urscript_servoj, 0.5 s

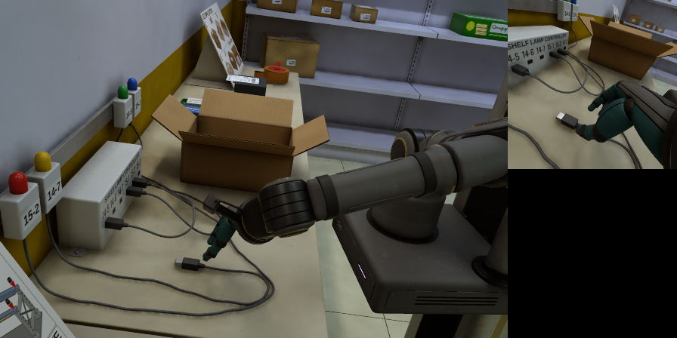R joints 89 -62 106 96 14 64 133, 472 158 49, 49 -9 -87, -20 -98 0, 17, tips 12 19 104, 13 61 105, 5 37 62. Torso joints 447. Base. Camera 517 759 492, -15 -89 -44, -99 11 12
servoj([1.5600, -1.0831, 1.8561, 1.6756, 0.2394, 1.1208, 2.3296])
rq_move(200)
set_thumb([0.012, 0.019, 0.104])
set_index([0.013, 0.061, 0.105])
set_middle([0.005, 0.037, 0.062])
set_torso([0.447])
set_base([0.000, 0.000, 0.0000])

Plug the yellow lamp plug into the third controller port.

servoj([1.6614, -1.1524, 1.9143, 1.6095, 0.2768, 1.0790, 2.3293])
rq_move(213)
set_thumb([0.012, 0.022, 0.104])
set_index([0.013, 0.057, 0.105])
set_middle([0.006, 0.036, 0.063])
set_base([0.000, 0.000, 0.0001])
